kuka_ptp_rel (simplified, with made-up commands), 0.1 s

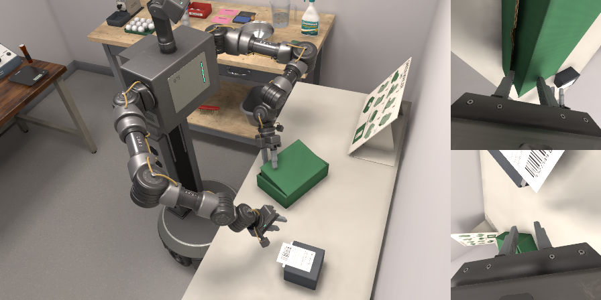R joints 88 38 -116 79 -20 18 -14, 670 -198 93, 31 63 -71, -30 -65 -70, 34. L joints 84 21 -100 117 -54 -34 68, 494 11 108, 38 -43 -82, 85 -18 49, 47. Torso joints 791. Base. Camera 1085 -848 1292, -48 50 -72, 79 61 -11

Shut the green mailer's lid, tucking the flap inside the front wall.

R: PTP_REL {A1 -2.46, A2 1.94, A3 1.89, A4 -1.70, A5 3.05, A6 2.62, A7 0.17}
L: PTP_REL {A1 -0.20, A2 -0.36, A3 -0.11, A4 -0.65, A5 -0.48, A6 1.15, A7 0.48}
L: GRIP(63.8)
